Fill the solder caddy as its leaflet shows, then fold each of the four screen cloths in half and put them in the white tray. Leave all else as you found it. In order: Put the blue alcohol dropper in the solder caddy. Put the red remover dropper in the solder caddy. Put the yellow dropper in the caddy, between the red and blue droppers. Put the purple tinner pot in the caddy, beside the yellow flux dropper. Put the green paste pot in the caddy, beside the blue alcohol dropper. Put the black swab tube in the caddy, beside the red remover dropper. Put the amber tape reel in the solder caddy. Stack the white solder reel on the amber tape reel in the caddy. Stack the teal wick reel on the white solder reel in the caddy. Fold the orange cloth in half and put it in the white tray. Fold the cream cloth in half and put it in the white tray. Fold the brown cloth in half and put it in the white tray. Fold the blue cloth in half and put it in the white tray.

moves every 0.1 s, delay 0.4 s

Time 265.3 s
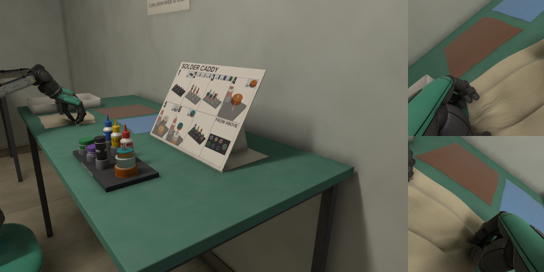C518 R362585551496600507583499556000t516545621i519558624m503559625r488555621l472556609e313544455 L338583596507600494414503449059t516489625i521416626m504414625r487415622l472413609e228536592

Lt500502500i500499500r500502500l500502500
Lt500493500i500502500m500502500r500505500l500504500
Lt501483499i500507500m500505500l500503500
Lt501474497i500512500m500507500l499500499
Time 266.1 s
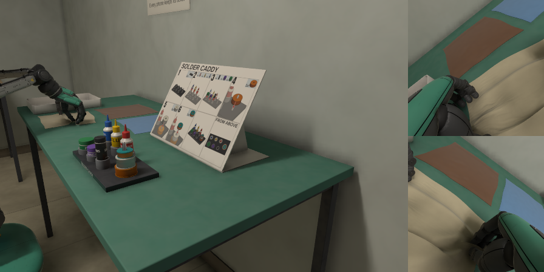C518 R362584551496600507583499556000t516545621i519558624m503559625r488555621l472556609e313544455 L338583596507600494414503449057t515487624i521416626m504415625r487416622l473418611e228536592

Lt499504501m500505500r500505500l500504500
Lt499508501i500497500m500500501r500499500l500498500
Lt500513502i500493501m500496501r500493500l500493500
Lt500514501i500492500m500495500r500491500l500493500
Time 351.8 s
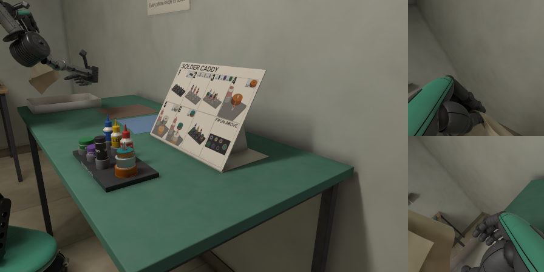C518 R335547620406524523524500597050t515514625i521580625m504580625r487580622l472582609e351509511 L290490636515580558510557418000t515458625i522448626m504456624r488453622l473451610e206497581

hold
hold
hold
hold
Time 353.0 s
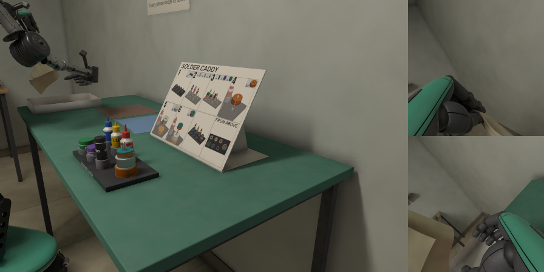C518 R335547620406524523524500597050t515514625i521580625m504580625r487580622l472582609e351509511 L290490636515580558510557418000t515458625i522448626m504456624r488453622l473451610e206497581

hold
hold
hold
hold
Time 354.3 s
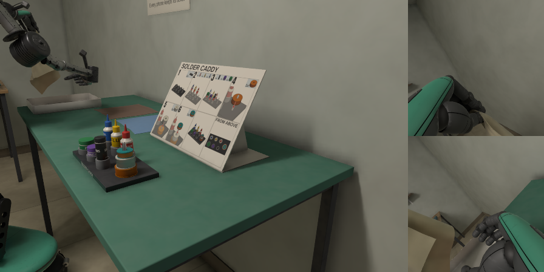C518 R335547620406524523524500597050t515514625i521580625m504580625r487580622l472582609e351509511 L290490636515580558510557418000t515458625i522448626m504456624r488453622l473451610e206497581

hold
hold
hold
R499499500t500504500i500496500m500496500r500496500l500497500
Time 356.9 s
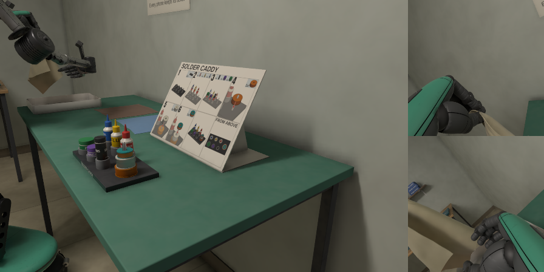C518 R326536621403524510510500599036t515522624i521572625m504572625r487573622l472575609e355507513 L293490636536580548475557422000t515458625i522448626m504455624r488453622l473451610e188493581

R497496500500498500500 L501500500500505499500
R498497500
R499498501 L500500500500502500500
hold
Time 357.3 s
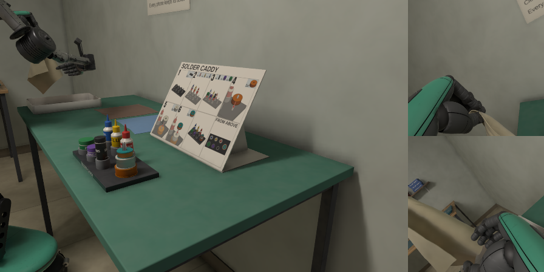C518 R324534622403525507507500600036t515522624i521572625m504572625r487573622l472575609e355506514 L293490636540580544469557424000t515458625i522448626m504455624r488453622l473451610e185492581

hold
hold
hold
hold
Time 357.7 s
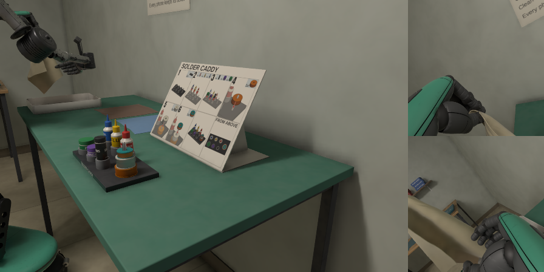C518 R323533622403525505505500600036t515522624i521572625m504572625r487573622l472575609e356506515 L293490636543580542465558426000t515458625i522448626m504455624r488453622l473451610e183491581

hold
R498499499
R496499499500499500500
R494499498
R491499497500498500500
R487499496500497500500
R484499497
R483499497501498501500
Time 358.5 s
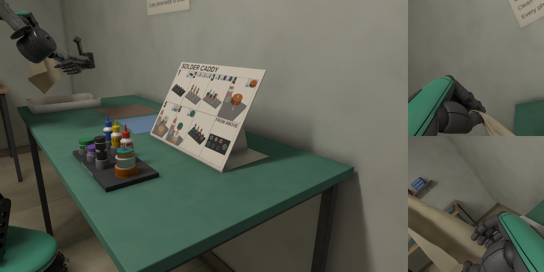C518 R322532622403525504505500600036t515522624i521572625m504572625r487573622l472575609e355506514 L293490636543580542465558426000t515458625i522448626m504455624r488453622l473451610e183491581

R482500497
R481501497500499500500
R480502498
R482503499
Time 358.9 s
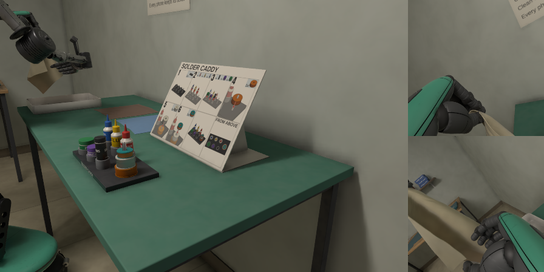C518 R316532620403524501501500600036t515522624i521572625m504572625r487573622l472575609e354507514 L293490636543580542465558426000t515458625i522448626m504455624r488453622l473451610e183491581

R484503500
R486504500
R489504501
R493503501
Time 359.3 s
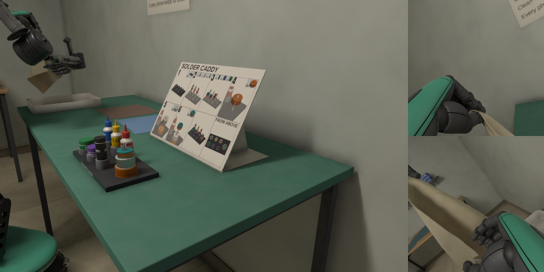C518 R309533619403524500500500600036t515522624i521572625m504572625r487573622l472575609e352508513 L293490636543580542465558426000t515458625i522448626m504455624r488453622l473451610e183491581

R497501500e502499501
R499500500
R500500500
hold
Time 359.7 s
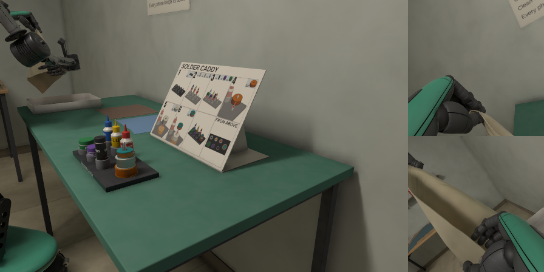C518 R303535620403524500500500600036t515522624i521572625m504572625r487573622l472575609e350510513 L293490636543580542465558426000t515458625i522448626m504455624r488453622l473451610e183491581

hold
hold
hold
hold
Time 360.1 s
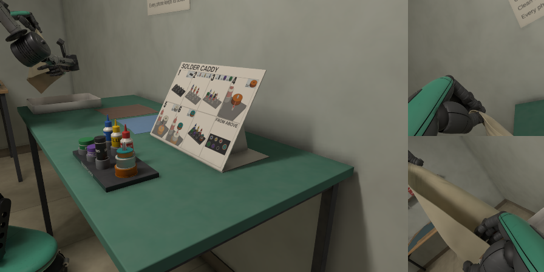C518 R302535620403524500500500600036t515522624i521572625m504572625r487573622l472575609e350509513 L293490636543580542465558426000t515458625i522448626m504455624r488453622l473451610e183491581

hold
hold
hold
hold
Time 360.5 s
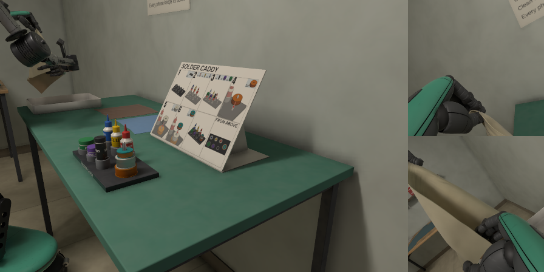C518 R302535620403524500500500600036t515522624i521572625m504572625r487573622l472575609e350509513 L293490636543580542465558426000t515458625i522448626m504455624r488453622l473451610e183491581

hold
hold
hold
hold
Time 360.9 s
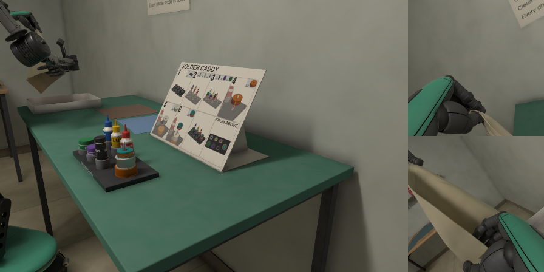C518 R302535620403524500500500600036t515522624i521572625m504572625r487573622l472575609e350509513 L293490636543580542465558426000t515458625i522448626m504455624r488453622l473451610e183491581

hold
hold
hold
hold
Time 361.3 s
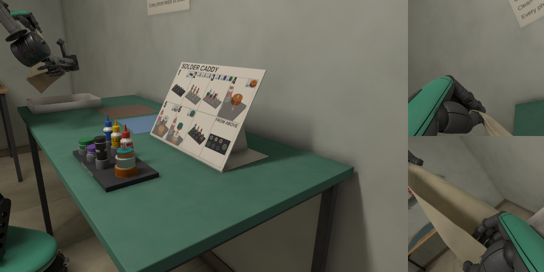C518 R302535620403524500500500600036t515522624i521572625m504572625r487573622l472575609e350509513 L293490636543580542465558426000t515458625i522448626m504455624r488453622l473451610e183491581

hold
hold
hold
hold
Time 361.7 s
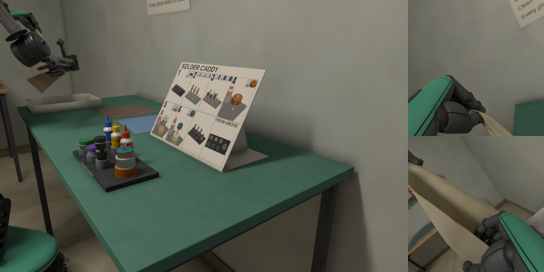C518 R302535620403524500500500600036t515522624i521572625m504572625r487573622l472575609e350509513 L293490636543580542465558426000t515458625i522448626m504455624r488453622l473451610e183491581

hold
hold
hold
hold
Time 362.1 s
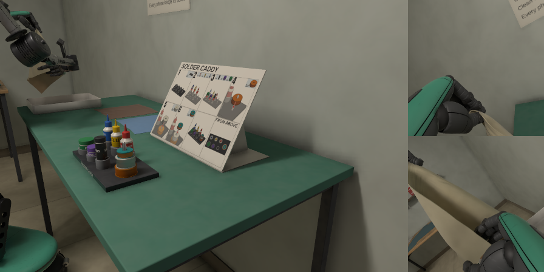C518 R302535620403524500500500600036t515522624i521572625m504572625r487573622l472575609e350509513 L293490636543580542465558426000t515458625i522448626m504455624r488453622l473451610e183491581

hold
hold
hold
hold
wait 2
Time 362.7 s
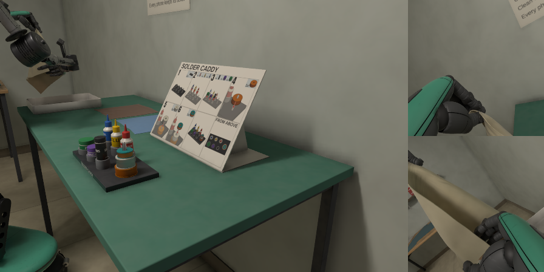C518 R302535620403524500500500600036t515522624i521572625m504572625r487573622l472575609e350509513 L293490636543580542465558426000t515458625i522448626m504455624r488453622l473451610e183491581

hold
hold
hold
Rt500504500i500495500m500495500r500494500l500496500
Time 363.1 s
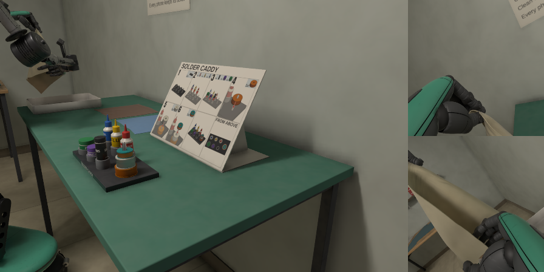C518 R302535620403524500500500600036t515522624i521572625m504572625r487573622l472575609e350509513 L293490636543580542465558426000t515458625i522448626m504455624r488453622l473451610e183491581

hold
Rt500504500i500495500r500494500l500496500
Rt500503500i500495500m500495500r500494500l500495500
Rt500503500i500495500r500494500l500495500
Rt500503500i500495500m500495500r500494500l500495500
Rt500504500i500494500m500495500r500494500l500494500
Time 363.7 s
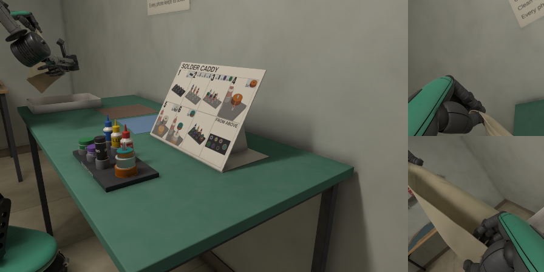C518 R302535620403524500500500600028t515525624i521568625m504568625r487568622l472572609e350509513 L293490636543580542465558426000t515458625i522448626m504455624r488453622l473451610e183491581

Ri500494500m500495500r500494500l500494500
Rt499504500i500494500m500495500r500494500l500494500
Rt499504500i500494500m500495500r500494500l500494500
Rt500504500i500494500m500495500r500494499l501494500
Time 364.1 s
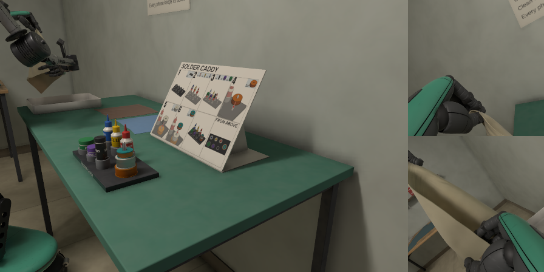C518 R302535620403524500500500600019t516528624i521562626m504563625r487561622l472566610e350509513 L293490636543580542465558426000t515458625i522448626m504455624r488453622l473451610e183491581

Rt500504500i500494499m500495500r500494499l501494500
Rt500504500m500495500r500499500
Rt500504500i500498500
Rt500505500i500496499m500495500r500497500l500495500
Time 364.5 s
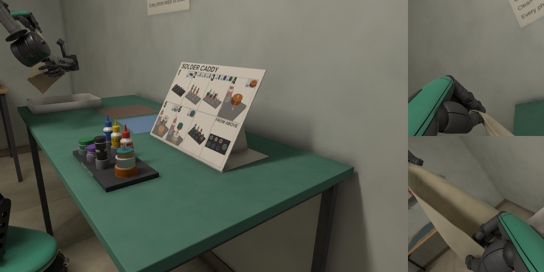C518 R302535620403524500500500600008t515533624i521555626m504556625r487553622l472558610e350509513 L293490636543580542465558426000t515458625i522448626m504455624r488453622l473451610e183491581

Rt500505500m500495500
Rt500506500
Rt500507500
Rt501515495i499492498m501495498
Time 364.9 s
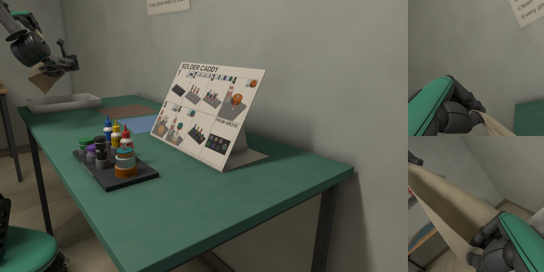C518 R302535620403524500500500600000t515537624i521551626m504551625r487551622l473553610e350509513 L293490636543580542465558426000t515458625i522448626m504455624r488453622l473451610e183491581

Rt503528487i498485494m501491495
Rt505538479i497478490m501488493
hold
Rt505536481
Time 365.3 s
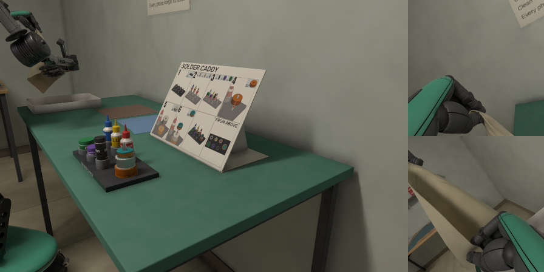C518 R302535620403524500500500600000t515538626i522551626m504548626r487547621l473549610e350509513 L293490636543580542465558426000t515458625i522448626m504455624r488453622l473451610e183491581

hold
hold
hold
hold
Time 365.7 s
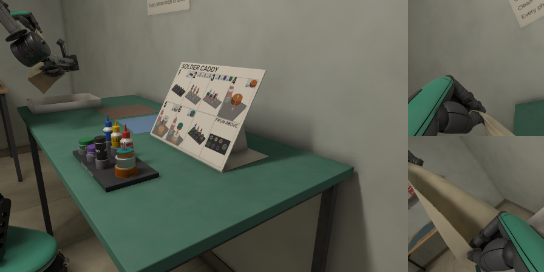C518 R302535620403524500500500600000t515541625i522549625m506548626r487547621l473549610e350509513 L293490636543580542465558426000t515458625i522448626m504455624r488453622l473451610e183491581

hold
hold
hold
hold
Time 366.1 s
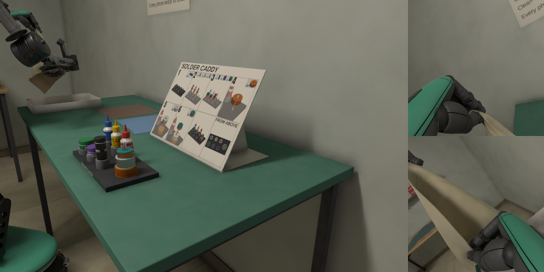C518 R302535620403524500500500600000t515541625i522549625m506548626r487547621l473549610e350509513 L293490636543580542465558426000t515458625i522448626m504455624r488453622l473451610e183491581

hold
hold
hold
hold
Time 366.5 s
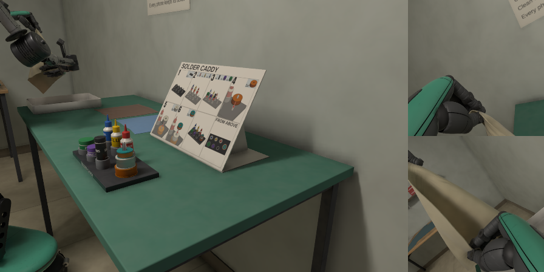C518 R302535620403524500500500600000t515541625i522549625m506548626r487547621l473549610e350509513 L293490636543580542465558426000t515458625i522448626m504455624r488453622l473451610e183491581

hold
hold
hold
hold
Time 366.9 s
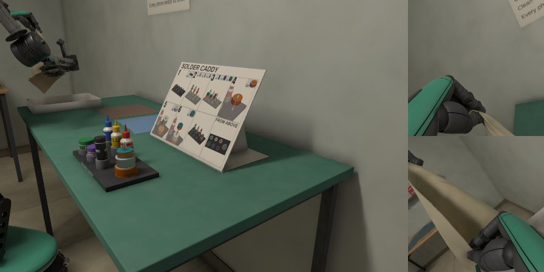C518 R302535620403524500500500600000t515541625i522549625m506548626r487547621l473549610e350509513 L293490636543580542465558426000t515458625i522448626m504455624r488453622l473451610e183491581

hold
R501499500 L500499500500499501500
R503499501501499499500
R506498503501497497500 L500500499500497500500
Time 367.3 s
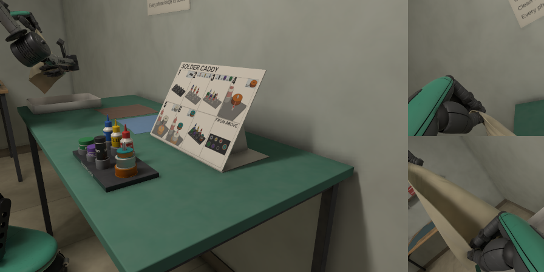C518 R302535620403524500500500600000t515541625i522549625m506548626r487547621l473549610e350509513 L293490636543580542465558426000t515458625i522448626m504455624r488453622l473451610e183491581

R509497505502496495500 L500500498500496500500
R512496506503495494500 L500501497500494500500e507502501
R515495507503494492500 L500501496499493500500
R517494508504493491500 L501501496499492500500
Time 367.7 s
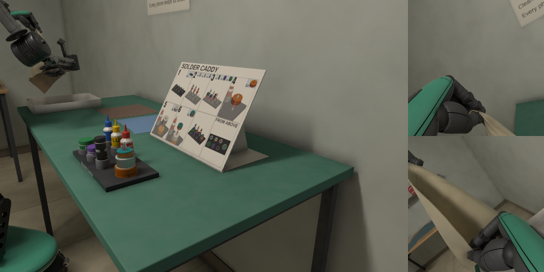C518 R304535620403526499498499600000t515541625i522549625m506548626r487547621l473549610e351509515 L293490636542580543466557425000t515458625i522448626m504455624r488453622l473451610e184491581

R517494509505493491500 L501502496500491501500
R516494509505493491500 L501502496500491501500
R516493509505493490500 L500502496499492501500
R516492509505494490500 L500502496499492501500
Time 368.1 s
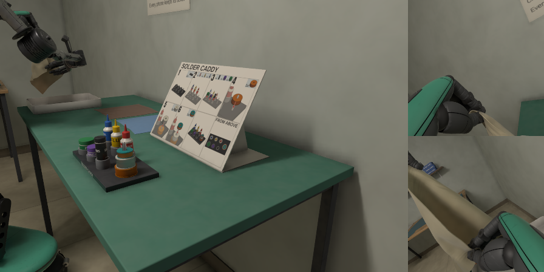C518 R309533622407535493491496599000t515541625i522549625m506548626r487547621l473549610e353506519 L293490634538580545473557422000t515458625i522448626m504455624r488453622l473451610e186492581

R515492509506494491500 L500502495499491501500
R515492509506494491500 L501503495499491501500
R514492509506495490500 L501503495499491501500
R514492508507496490500 L501503496500491501500
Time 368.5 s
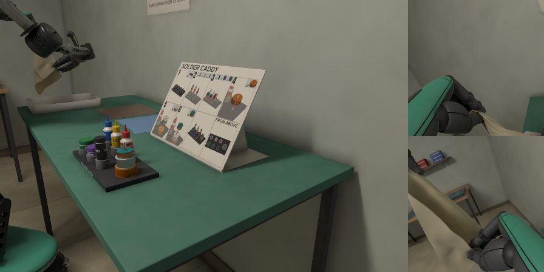C518 R317531626414550486478490597000t515542624i522549625m506548626r487547621l473549610e357500528 L293491633531581549483556419000t515458625i522448626m504456624r488453622l473451610e194496581

R513492508508496491500 L501504495500491501500
R512491508508497491500 L501504495499492501500
R511491508508498491500 L501504495499492501500
R510490507509499491500 L501504495499491501500
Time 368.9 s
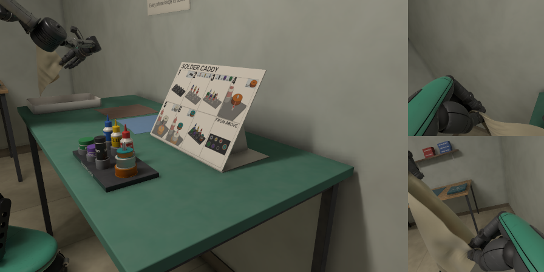C518 R324528630423562485469485594000t515542624i522549625m506548626r487547621l473549610e359496534 L293493631523582552494555416000t515458625i522448626m504456624r488453622l473451610e200498580

R509491507509499491500 L501505495499491501500
R508490507509499491500 L502505495498491501500e515500500
R508490507509499492500 L502505495498491501500
R508491507509499492500 L501505496499492502500
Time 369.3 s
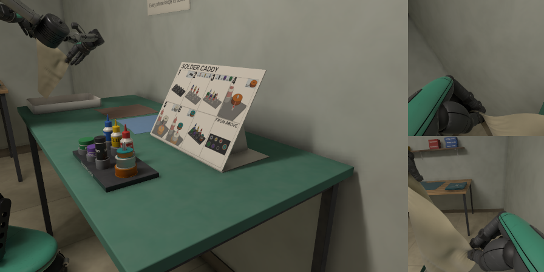C518 R329525634433573491463478590000t515542624i522549625m506548626r487547621l473549610e360493535 L293495629515583553504554416000t515457625i522448626m504456624r488453622l473451610e207499579

R507490507509499492500 L501506495499492502500
R505489507510500492500 L502506495498491501500
R505489507510500493500 L502507495498491501500
R505490506510500493500 L502508495498492502500
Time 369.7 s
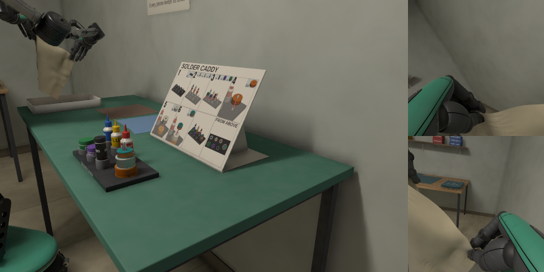C518 R333521637443582500459472587000t515542624i522549625m506548626r487547621l473549610e362491535 L293497627507584553514552416000t515457625i522448626m504456623r488453622l473451610e213499578

R504490506510499493500 L502509495498492502500
R503490506510499493500 L503509495498492502500
R502490506510500493500 L502509495498492502500
R502490506510501494500e505499495 L502509495498492502500e516505488
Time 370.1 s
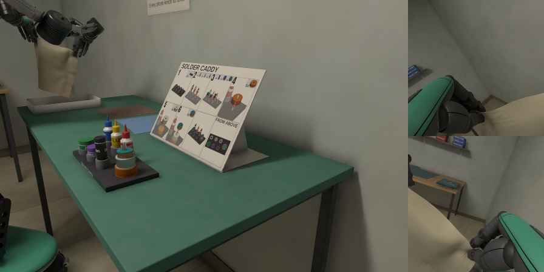C518 R335517640451587510455465582000t515542624i522549625m506549626r487547621l473549610e363491535 L294500625500586552522550416000t515457625i522448626m504456623r488453622l473451610e218500577

R501491505510500494500 L502509495497492502500e517510481
R501492504508500495500 L502508495498494501500e515509481
R500494503506500496500 L502506496499495501500e511506486
R500495502505500498500 L501504498499497501500e507503492
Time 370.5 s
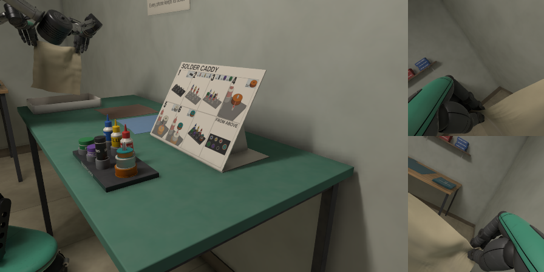C518 R337513644462589525451458576000t515542624i522549625m506549626r487547621l473549610e365490533 L295505623490587548532548418000t515457625i522448626m504456623r488453622l473451610e226501573

R500498501503500499500 L500503499499498501500e504502495
R500499501 L500501500500499500500
hold
hold
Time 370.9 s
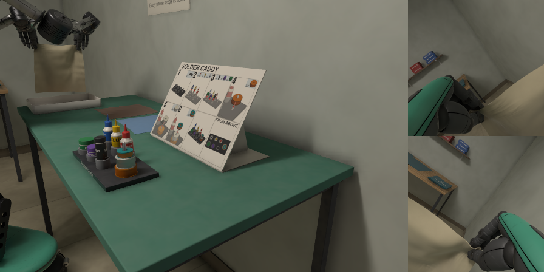C518 R338510646467588533448453572000t515542624i522549625m506549626r487547621l473549610e365490532 L295508621485588545537547420000t515457625i522448626m504456623r488453622l473451610e231504567

hold
hold
hold
L499499500
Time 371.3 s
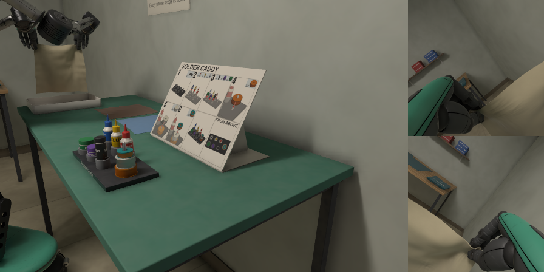C518 R338510646467588534448453571000t515542624i522549625m506549626r487547621l473549610e365490532 L295508621485588544538547420000t515457625i522448626m504456623r488453622l473451610e232504566

hold
hold
hold
hold
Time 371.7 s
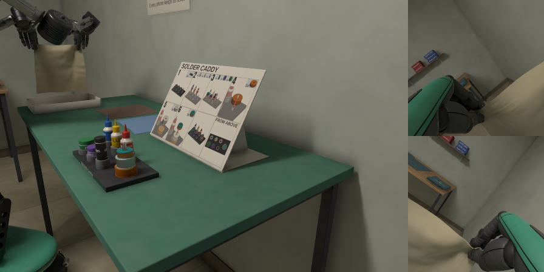C518 R338510646467588534448453571000t515542624i522549625m506549626r487547621l473549610e365490532 L295508621485588544538547420000t515457625i522448626m504456623r488453622l473451610e232504566

hold
hold
hold
hold
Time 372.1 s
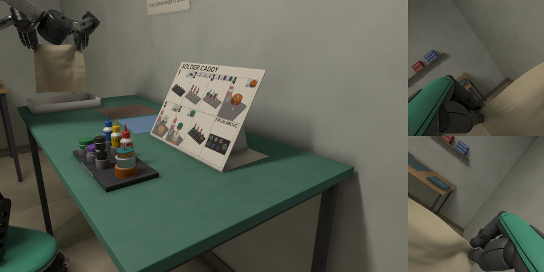C518 R338510646467588534448453571000t515542624i522549625m506549626r487547621l473549610e365490532 L295508621485588544538547420000t515457625i522448626m504456623r488453622l473451610e232504566

hold
hold
hold
hold
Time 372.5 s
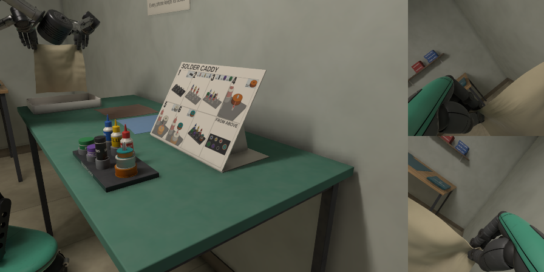C518 R338510646467588534448453571000t515542624i522549625m506549626r487547621l473549610e365490532 L295508621485588544538547420000t515457625i522448626m504456623r488453622l473451610e232504566

hold
hold
hold
R500501500 L500501500
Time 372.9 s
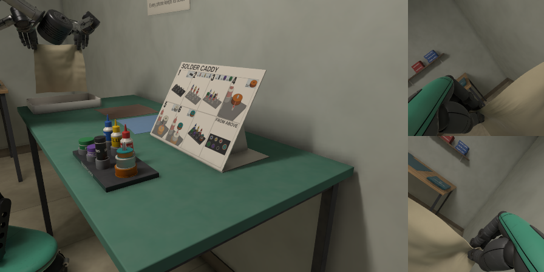C518 R338510646467588534448453571000t515542624i522549625m506549626r487547621l473549610e365490532 L295508621485588544538547420000t515457625i522448626m504456623r488453622l473451610e232504566

R500506500e494513500 L500507500e500507500
R499515500e489526501 L500515500e500516500
R499524499e489533502 L499523500e500523500
R500523500e491532502 L499523500e500524500
R501520501e493529502 L500520500e501523500
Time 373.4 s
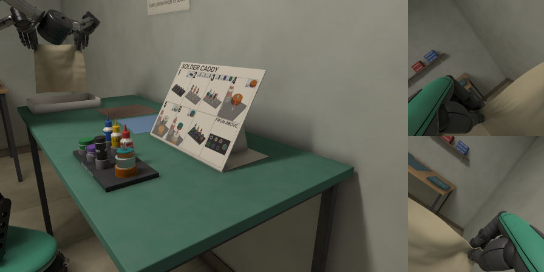C518 R338510646467588534448453571000t515542624i522549625m506549626r487547621l473549610e365490532 L295508621485588544538547420000t515457625i522448626m504456623r488453622l473451610e232504566

R500513500e495523502 L500513499e502518501
Re496513502 L500504499
R500498500
hold
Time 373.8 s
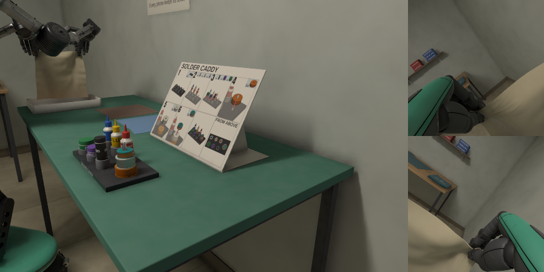C518 R338520646467588534448453571000t515542624i522549625m506549626r487547621l473549610e360506533 L295518621485588544538547420000t515457625i522448626m504456623r488453622l473451610e231515566

hold
hold
hold
R500500500
